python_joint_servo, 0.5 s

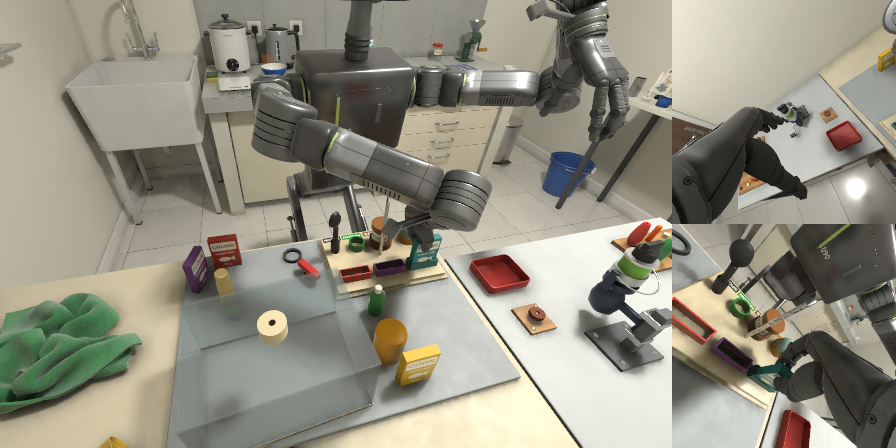R joints 109 8 -110 60 -33 96 44, 478 3 99, -2 26 -96, -100 4 3, 11, tips 15 34 124, 24 60 125, 7 60 125, -10 43 56, -22 42 51. L joints 104 54 -47 109 77 -111 46, 465 275 326, 0 0 -100, -100 0 0, 96, tips 15 12 123, 21 -106 124, 4 -106 125, -13 -107 122, -28 -104 102. Torso joints 203. Base. Camera 886 -328 550, -73 25 -64, 31 95 2
right.servo_j([1.903, 0.140, -1.914, 1.045, -0.574, 1.673, 0.776])
right.gripper.move(0.011)
right.move_thumb(0.015, 0.034, 0.124)
right.move_index(0.024, 0.060, 0.125)
right.move_middle(0.007, 0.060, 0.125)
right.move_ring(-0.010, 0.043, 0.056)
right.move_little(-0.022, 0.042, 0.051)
left.servo_j([1.811, 0.936, -0.825, 1.895, 1.352, -1.938, 0.801])
left.gripper.move(0.096)
left.move_thumb(0.015, 0.012, 0.123)
left.move_index(0.021, -0.106, 0.124)
left.move_middle(0.004, -0.106, 0.125)
left.move_ring(-0.013, -0.107, 0.122)
left.move_little(-0.028, -0.104, 0.102)
torso.move(0.203)
base.move(0.000, 0.000, 0.000)

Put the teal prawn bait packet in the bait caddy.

right.servo_j([1.910, 0.141, -1.910, 1.047, -0.571, 1.679, 0.783])
right.gripper.move(0.017)
right.move_thumb(0.015, 0.030, 0.124)
right.move_index(0.024, 0.062, 0.125)
right.move_middle(0.007, 0.064, 0.125)
right.move_ring(-0.010, 0.043, 0.055)
right.move_little(-0.021, 0.042, 0.051)
